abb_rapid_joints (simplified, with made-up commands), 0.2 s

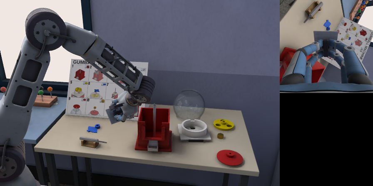R joints 57 20 115 51 68 -135, 707 -269 169, 52 52 -68, 44 52 74, 7, tips 19 -13 146, 18 10 146, -18 10 146, -18 -13 145. Torso joints 271. Base. Camera -303 -575 728, 89 19 -41, 20 -98 -1
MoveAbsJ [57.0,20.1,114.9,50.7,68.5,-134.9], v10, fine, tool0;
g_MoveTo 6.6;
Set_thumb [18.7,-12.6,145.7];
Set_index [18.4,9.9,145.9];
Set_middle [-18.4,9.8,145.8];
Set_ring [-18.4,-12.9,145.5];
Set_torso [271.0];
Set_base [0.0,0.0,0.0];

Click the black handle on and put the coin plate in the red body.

MoveAbsJ [64.8,22.3,117.2,62.7,75.1,-141.9], v300, fine, tool0;
g_MoveTo 0.0;
Set_thumb [18.4,19.6,125.6];
Set_index [18.4,-33.8,112.3];
Set_middle [-18.4,-34.1,113.0];
Set_ring [-18.4,29.8,114.9];
